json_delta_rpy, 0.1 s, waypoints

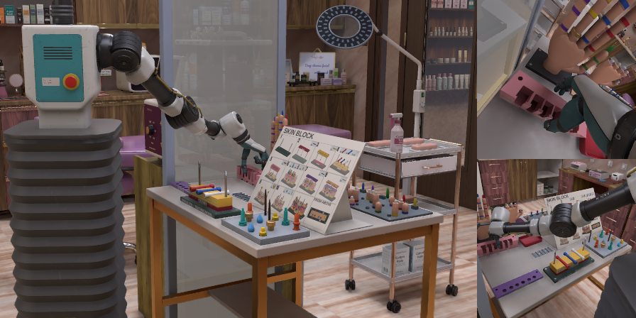R 495 -630 52, 0 0 -100, 34 -94 0, 69, tips 15 5 125, 23 89 125, 6 89 125, -10 40 66, -22 39 60. Base. Camera -2044 -404 588, 98 -6 -19, -6 -100 0

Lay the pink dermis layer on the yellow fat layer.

{"arm": {"position": {"x": 0.6, "y": 0.4, "z": -7.5}, "rotation": {"roll": -0.1, "pitch": 0.0, "yaw": 0.0}, "grip": 0.70, "thumb": {"thumb_x": 0.1, "thumb_y": 2.3, "thumb_z": 0.0}, "index": {"index_x": 0.0, "index_y": -2.5, "index_z": 0.0}, "middle": {"middle_x": 0.0, "middle_y": -2.9, "middle_z": 0.0}, "ring": {"ring_x": 0.0, "ring_y": -0.9, "ring_z": -0.8}, "little": {"little_x": -0.3, "little_y": 0.0, "little_z": -0.4}}, "base": {"forward": 0.4, "left": 0.0, "turn_left": 0.1}}
